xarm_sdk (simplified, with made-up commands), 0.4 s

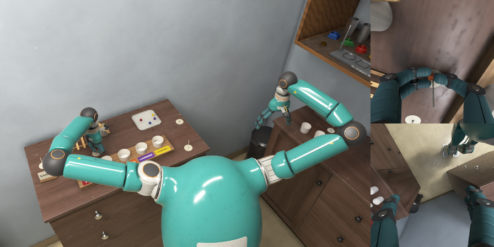R 283 -336 210, 0 0 -100, 0 100 0, 126, tips 0 -75 146, 12 74 147, -12 74 147. L 394 467 3, 0 0 -100, -79 -62 0, 3, tips 0 11 129, 12 -10 130, -12 -9 130. Base. Camera -595 227 1099, 71 -13 -69, -15 -99 4
right.set_servo_cartesian([283.1, -336.3, 209.5, -180.0, 0.0, -179.9])
right.set_gripper_position(850)
right.move_thumb(0.0, -74.9, 145.6)
right.move_index(11.5, 73.6, 146.7)
right.move_middle(-11.5, 73.6, 146.7)
left.set_servo_cartesian([394.0, 467.4, 3.1, 179.9, 0.1, -51.9])
left.set_gripper_position(22)
left.move_thumb(0.0, 11.1, 129.5)
left.move_index(11.5, -9.5, 130.4)
left.move_middle(-11.5, -8.8, 130.5)
base.move(0.0, 0.0, 0.0)

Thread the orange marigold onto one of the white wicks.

right.set_servo_cartesian([283.0, -336.2, 209.5, -180.0, 0.0, -179.9])
left.set_servo_cartesian([394.0, 467.4, -0.9, 180.0, 0.1, -51.9])
left.set_gripper_position(37)
left.move_thumb(0.0, 12.6, 129.1)
left.move_index(11.5, -11.0, 130.4)
left.move_middle(-11.5, -10.4, 130.5)
base.move(-0.1, 0.1, 0.0)
